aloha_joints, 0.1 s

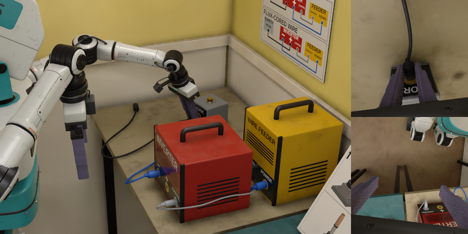R joints 158 58 -107 112 -40 108 -122, 284 -249 329, 5 10 -99, -2 99 10, 128. L joints 103 41 -113 59 -88 68 -134, 663 409 54, 31 15 -94, -45 89 0, 21. Torso joints 320. Base. Camera 341 -1453 1066, 12 87 -47, 99 -14 0
[1.794, 0.711, -1.981, 1.032, -1.538, 1.184, -2.339, 0.17, 2.749, 1.021, -1.872, 1.946, -0.705, 1.893, -2.125, 1.00, 0.320, 0.000, 0.000, 0.000]

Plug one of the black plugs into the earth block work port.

[1.780, 0.694, -1.975, 0.985, -1.535, 1.173, -2.363, 0.00, 2.746, 1.016, -1.873, 1.943, -0.707, 1.891, -2.127, 1.00, 0.320, 0.000, 0.000, 0.000]
